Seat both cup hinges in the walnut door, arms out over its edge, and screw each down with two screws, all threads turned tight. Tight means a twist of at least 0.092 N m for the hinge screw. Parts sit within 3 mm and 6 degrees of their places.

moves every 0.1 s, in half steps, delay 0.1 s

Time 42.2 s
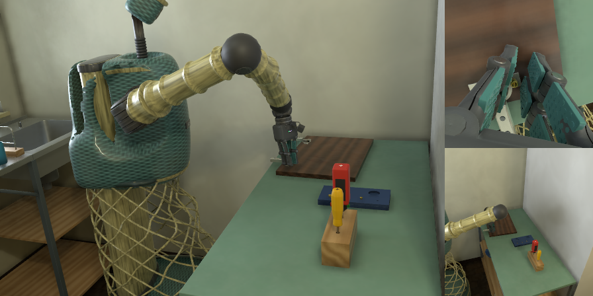C519 R553662677509599487417500444016e512545588

R501466499
R509446483503494494500
R524434459509488486500
R540436432510482476503e420494411
R553450411510476468500e408512396
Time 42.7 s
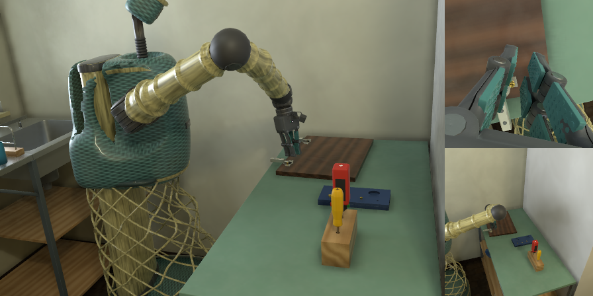C519 R557650671517598491421508439016e504540581

R561464403504472465504e410520404
R561474397496470470500e421522421
R561480397487470482500e439516445
R563486396482472493500e456510462
R563494393479472499500
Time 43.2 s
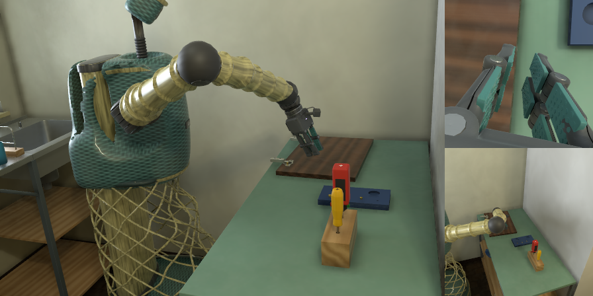C519 R573642644540592497444522420021e483544559

R563500393477472500500
R561504394480472503503
R561506394482472510500
R561514394486474520500e510522496
R558522397493476530500e525534500
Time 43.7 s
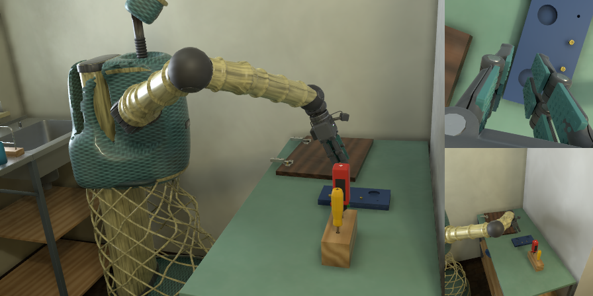C519 R589642615537593492467505406024e477547554

R555534403498478530500
R550542414503482523500
R536544436503486514500
R520542463501492507500
R509530486
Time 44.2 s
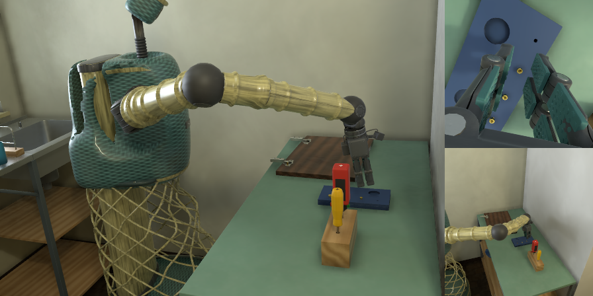C519 R602654592516599498483501401024e485559554

R504512499
R500502503
hold
hold
R499514501499500499495
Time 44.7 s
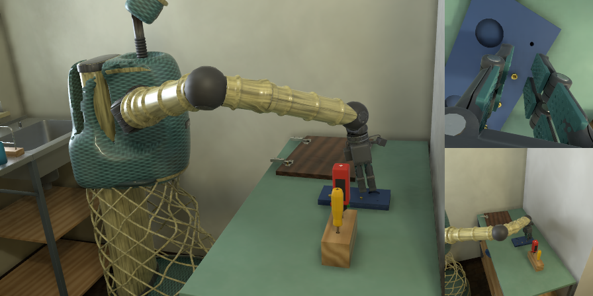C519 R602655592517599497483500401024e486560554

R499530501
R499532501
R500522500
R499514501
R499508501
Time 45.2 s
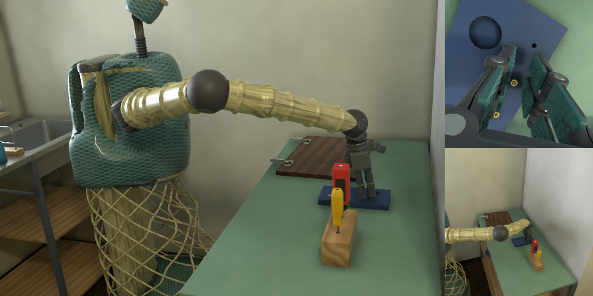C519 R602662592517598497483500401019e487562554

R500504503
hold
R500500500500500500489
hold
hold
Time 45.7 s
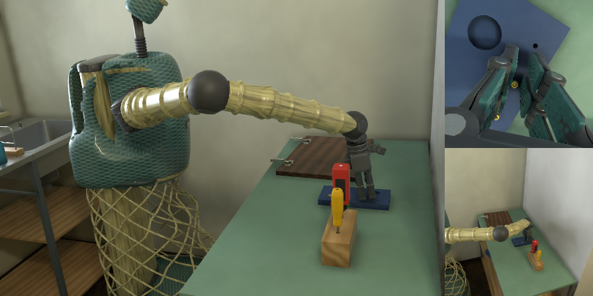C519 R602663592517598497483500401008e487563554

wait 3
R500488503
R499474504
R496458510499500499500
R490450524497498494500
R480444554496496487500
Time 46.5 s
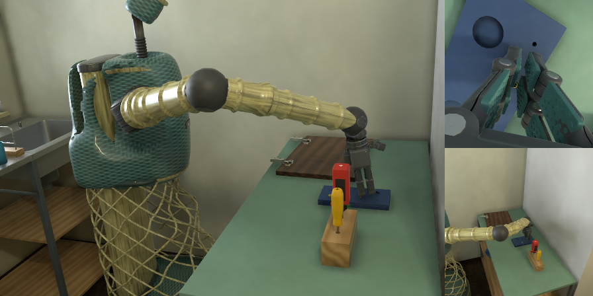C519 R602658593518598497483500401008e486561554

R467444583492496480500
R459452603492494475500
R454464616493492473500
R452476619497490480500
R453482617500490489500
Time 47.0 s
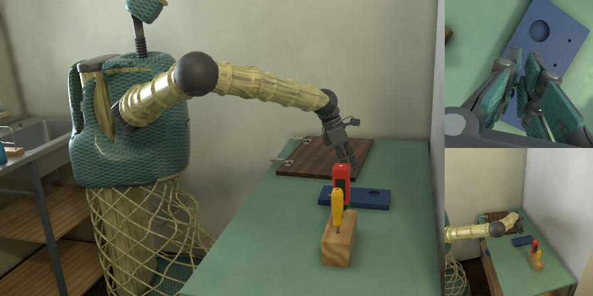C519 R592645618539592492488496401008e481547556

R453490617503490497500e521480524
R452494619504490501500e528484528
R449500619506490503500e534484534
R449504619506490503500e539484540
R450508620504490510500e549486550
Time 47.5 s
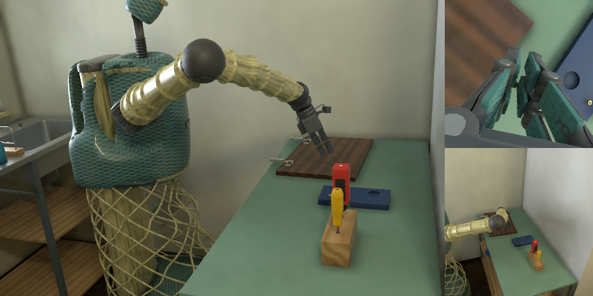C519 R578643649541591498497499400008e489542565

R452514619504490518500
R452522619503490525500
R452528613501492527500
R454540605499494524500
R462548589497494520500
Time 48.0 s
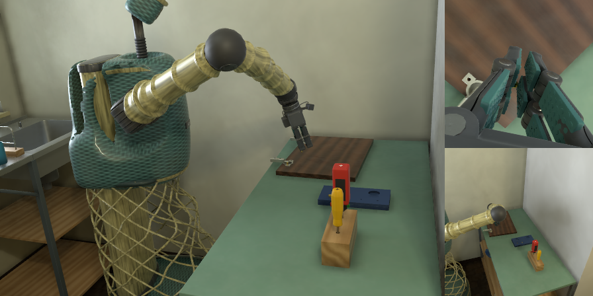C519 R565648680525597502505500400008e506540585

R474548559
R487540530501498504500
R494524508501500501500
hold
hold
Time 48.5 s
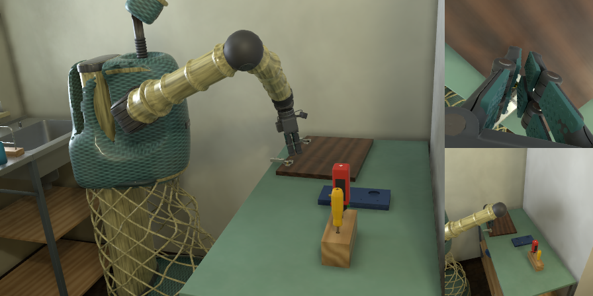C519 R560658691518598501507500400008e514543593

hold
hold
hold
R500500500
R501500499
hold
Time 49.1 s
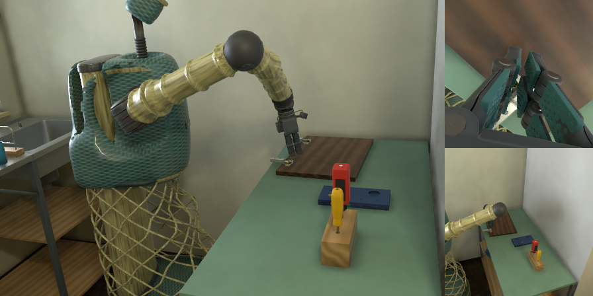C519 R560658691518598501507500400008e514543592

R500500500
hold
hold
R499504501
R499506501
R499508501
